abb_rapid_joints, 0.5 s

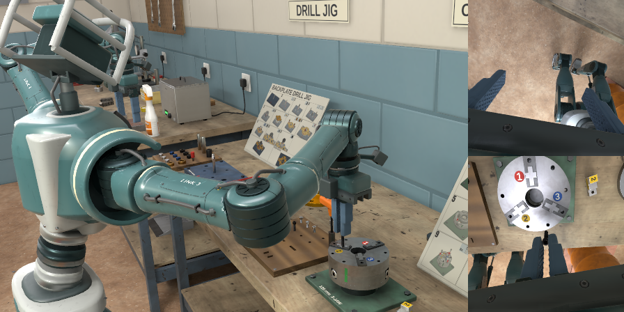R joints 94 77 -84 103 -87 100 -153, 413 -414 170, 0 0 -100, -1 -100 0, 9. L joints 16 123 14 126 -46 93 -143, 269 318 312, 0 0 -100, 0 -100 0, 110. Torso joints 392. Base. Camera -233 -1080 628, 50 81 -31, 84 -54 -7
T_ROB_R: MoveAbsJ [94.0,77.0,-83.6,102.9,-86.9,99.7,-153.4], vmax, fine, tool0;
T_ROB_R: g_MoveTo 8.9;
T_ROB_L: MoveAbsJ [15.7,122.7,13.9,126.3,-46.2,93.4,-142.7], vmax, fine, tool0;
T_ROB_L: g_MoveTo 110.0;
Set_torso [392.3];
Set_base [0.0,0.0,0.0];

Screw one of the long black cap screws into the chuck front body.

T_ROB_R: MoveAbsJ [92.4,77.7,-84.2,103.1,-87.7,97.7,-155.6], vmax, fine, tool0;
T_ROB_R: g_MoveTo 0.0;
Set_base [0.3,0.0,0.0];
